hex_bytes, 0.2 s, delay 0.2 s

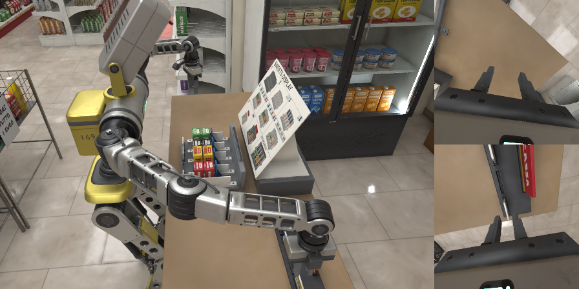R 214 749 445, 1 100 0, 100 -1 9, 24. L -118 692 1340, 0 100 0, -45 0 89, 53. Base. Camera 844, -1 61 79, 100 1 0

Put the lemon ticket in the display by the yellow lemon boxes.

7FD7FC92A80280080FC8B800800800800800800852800800800
